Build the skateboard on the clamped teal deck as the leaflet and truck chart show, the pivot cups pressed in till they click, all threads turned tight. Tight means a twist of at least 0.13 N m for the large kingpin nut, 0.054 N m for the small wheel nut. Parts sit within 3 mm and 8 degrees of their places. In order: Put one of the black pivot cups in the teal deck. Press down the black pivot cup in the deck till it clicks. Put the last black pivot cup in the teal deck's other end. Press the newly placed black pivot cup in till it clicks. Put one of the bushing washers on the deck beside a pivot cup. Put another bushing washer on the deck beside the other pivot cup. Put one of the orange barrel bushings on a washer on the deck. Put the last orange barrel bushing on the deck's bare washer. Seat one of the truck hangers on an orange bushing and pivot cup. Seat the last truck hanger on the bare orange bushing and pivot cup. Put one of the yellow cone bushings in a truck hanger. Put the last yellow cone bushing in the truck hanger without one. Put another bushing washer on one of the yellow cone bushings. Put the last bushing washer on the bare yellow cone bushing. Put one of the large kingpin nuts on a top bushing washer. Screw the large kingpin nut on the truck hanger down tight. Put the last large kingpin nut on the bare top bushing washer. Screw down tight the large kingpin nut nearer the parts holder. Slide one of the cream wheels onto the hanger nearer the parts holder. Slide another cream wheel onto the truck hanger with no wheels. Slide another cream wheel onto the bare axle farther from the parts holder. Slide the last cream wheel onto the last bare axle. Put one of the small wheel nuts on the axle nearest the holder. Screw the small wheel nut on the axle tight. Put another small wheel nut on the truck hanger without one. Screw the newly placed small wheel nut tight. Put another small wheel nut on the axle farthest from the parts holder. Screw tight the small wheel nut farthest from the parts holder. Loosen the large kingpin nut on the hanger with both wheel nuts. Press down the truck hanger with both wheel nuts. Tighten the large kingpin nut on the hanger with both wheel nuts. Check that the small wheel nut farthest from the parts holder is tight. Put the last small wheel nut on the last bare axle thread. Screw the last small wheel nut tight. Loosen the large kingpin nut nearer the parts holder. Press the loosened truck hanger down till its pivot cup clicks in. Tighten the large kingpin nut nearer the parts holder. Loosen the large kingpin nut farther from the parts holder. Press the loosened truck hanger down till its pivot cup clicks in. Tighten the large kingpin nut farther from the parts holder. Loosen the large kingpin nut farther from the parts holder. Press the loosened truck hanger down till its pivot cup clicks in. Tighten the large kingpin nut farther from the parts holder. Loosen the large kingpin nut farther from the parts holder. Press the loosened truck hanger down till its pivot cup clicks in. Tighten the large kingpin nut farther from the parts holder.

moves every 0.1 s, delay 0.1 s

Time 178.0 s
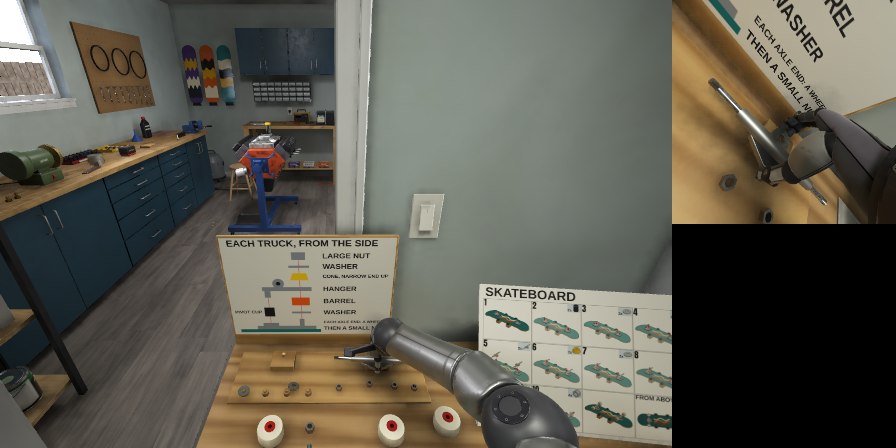C525 R526659389500600500504500600058t513504605i520575605m505575605r492534553e553586302 E500525

R499474499t501513499m500494500
R499472498t501514499i499492500m500494500r500501498
R499479498t501516499i499491500m500493499
hold
